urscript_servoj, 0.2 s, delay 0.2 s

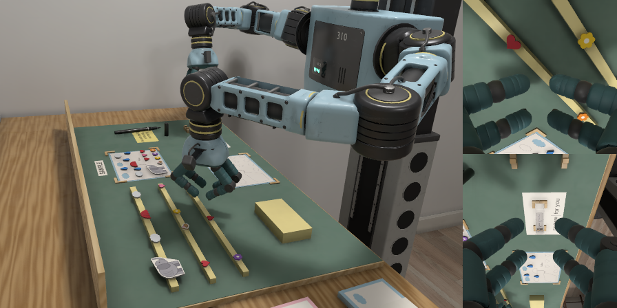R joints 104 92 -99 133 -76 84 40, 337 -278 132, 0 26 -97, -100 0 0, 28, tips 19 -22 131, 19 22 131, -19 22 131, -19 -22 131. L joints 75 40 -80 97 -97 90 15, 475 145 47, -5 -6 -100, 76 -65 0, 14, tips 19 15 110, 19 -16 109, -19 -15 109, -19 15 109. Torso joints 635. Base. Camera 737 875 451, -36 -85 -37, -93 37 5
servoj([1.8232, 1.6103, -1.7350, 2.3209, -1.3185, 1.4725, 0.7062]) # right
rq_move(191) # right
set_thumb([0.019, -0.022, 0.131]) # right
set_index([0.019, 0.022, 0.131]) # right
set_middle([-0.019, 0.022, 0.131]) # right
set_ring([-0.019, -0.022, 0.131]) # right
servoj([1.3026, 0.7063, -1.4000, 1.6933, -1.6984, 1.5727, 0.2614]) # left
rq_move(222) # left
set_thumb([0.019, 0.015, 0.110]) # left
set_index([0.019, -0.016, 0.109]) # left
set_middle([-0.019, -0.015, 0.109]) # left
set_ring([-0.019, 0.015, 0.109]) # left
set_torso([0.635])
set_base([0.000, 0.000, 0.0000])

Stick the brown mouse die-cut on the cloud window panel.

set_thumb([0.019, -0.023, 0.132]) # right
servoj([1.2983, 0.7136, -1.3858, 1.4814, -1.7082, 1.5397, 0.2244]) # left
set_index([0.019, -0.015, 0.109]) # left
set_ring([-0.019, 0.014, 0.109]) # left
set_base([0.000, 0.000, -0.0001])
